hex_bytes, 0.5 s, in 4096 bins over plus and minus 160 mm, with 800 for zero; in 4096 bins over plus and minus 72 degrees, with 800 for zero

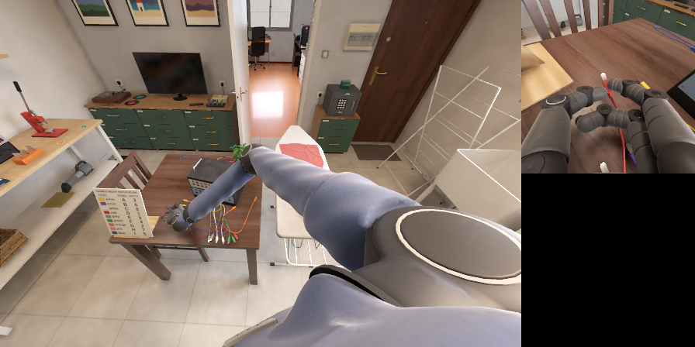R -531 929 648, -54 52 66, 74 -7 67, 0, tips 0 -13 169, 15 7 174, -15 -25 119. Base. Camera 1732, 0 69 72, 100 0 0

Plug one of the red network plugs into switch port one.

85B8655CB79A72EB45FFF8008008007F37FE804800800800800800800
